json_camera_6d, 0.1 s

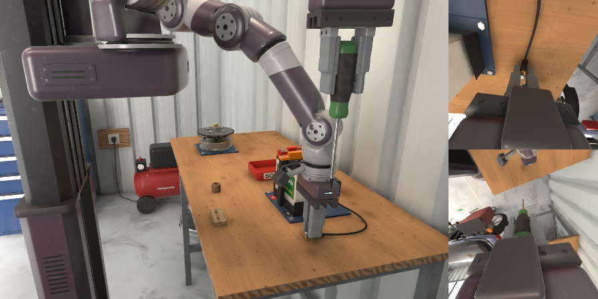R 162 -90 435, 1 95 31, 100 -4 9, 30. L 190 170 677, 0 95 31, 17 31 -94, 15. Base. Camera 395, -1 -95 -31
{"right": {"position": [0.162, -0.090, 0.435], "rotation": [-0.094, -0.309, 0.946, 0.995, -0.039, 0.086], "gripper": 0.030}, "left": {"position": [0.190, 0.170, 0.677], "rotation": [0.986, -0.056, 0.160, 0.169, 0.307, -0.937], "gripper": 0.015}, "base": [0.000, 0.000, 0.000]}

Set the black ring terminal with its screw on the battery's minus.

{"right": {"position": [0.162, -0.091, 0.435], "rotation": [-0.094, -0.309, 0.946, 0.996, -0.038, 0.087], "gripper": 0.000}, "left": {"position": [0.190, 0.174, 0.678], "rotation": [0.986, -0.056, 0.160, 0.169, 0.307, -0.937], "gripper": 0.015}, "base": [0.000, 0.000, 0.000]}
